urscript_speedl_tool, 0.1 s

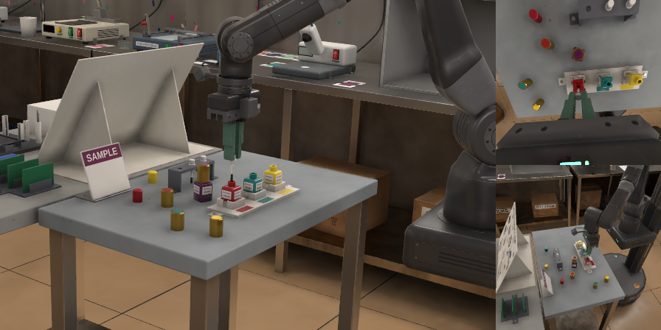R -13 414 1558, 0 100 0, 58 0 82, 11. Base. Camera 1330, 1 27 96, 100 -4 0

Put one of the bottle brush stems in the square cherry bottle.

speedl(in_tool([0.000, -0.004, 0.090, 0.00, 0.00, 0.00]), a=5)
rq_move(255)
set_base([0.000, 0.000, 0.00])
